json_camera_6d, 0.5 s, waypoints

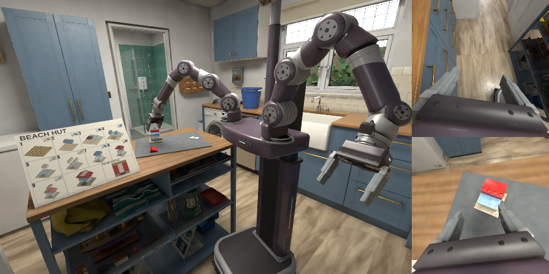R -370 -67 1348, -36 67 64, 72 -23 65, 78. L 340 128 475, -57 82 -5, -41 -23 88, 94. Base. Camera 464, -4 -95 -31
{"right": {"position": [-0.370, -0.067, 1.348], "rotation": [-0.588, -0.700, 0.404, 0.724, -0.233, 0.650], "gripper": 0.078}, "left": {"position": [0.340, 0.128, 0.475], "rotation": [-0.713, -0.521, -0.469, -0.410, -0.233, 0.882], "gripper": 0.094}, "base": [0.000, 0.000, 0.000]}

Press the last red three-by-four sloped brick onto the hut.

{"right": {"position": [-0.352, -0.025, 1.269], "rotation": [-0.821, -0.570, 0.024, 0.236, -0.302, 0.924], "gripper": 0.078}, "left": {"position": [0.340, 0.129, 0.475], "rotation": [-0.712, -0.522, -0.469, -0.409, -0.234, 0.882], "gripper": 0.094}, "base": [0.000, 0.000, 0.000]}
